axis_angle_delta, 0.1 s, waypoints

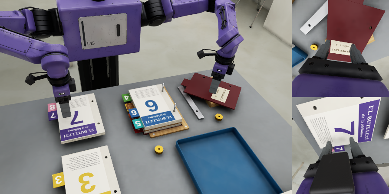R 416 -208 78, 0 -1 -100, 100 0 0, 58. L 451 387 75, -1 0 -100, -71 71 0, 64. Base. Camera 1090 -183 726, -68 28 -68, 33 94 6

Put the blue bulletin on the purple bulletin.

right position: 1.8 7.4 0.9; rotation: 0.52 -0.77 0.36 0.3
left position: 0.0 0.1 0.0; rotation: -0.43 -0.62 -0.65 0.6
base: 0.0 0.0 0.0
